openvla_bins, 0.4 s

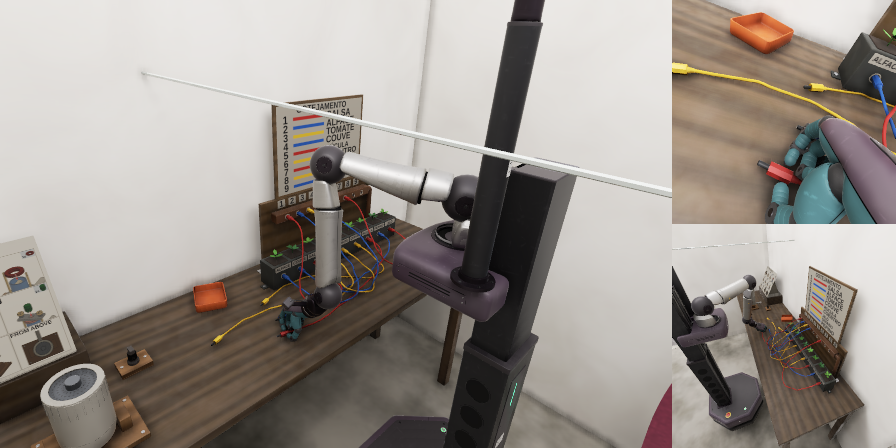R -151 340 1231, -28 92 26, -53 -38 76, 10, tips 18 29 106, 17 65 107, 7 44 74, -10 40 66, -21 39 60. Base. Camera 834, 3 -90 -43

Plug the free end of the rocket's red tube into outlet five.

128 128 128 128 128 128 7 128 129 128 128 124 128 128 128 128 128 128 128 128 128 128 128 128 128
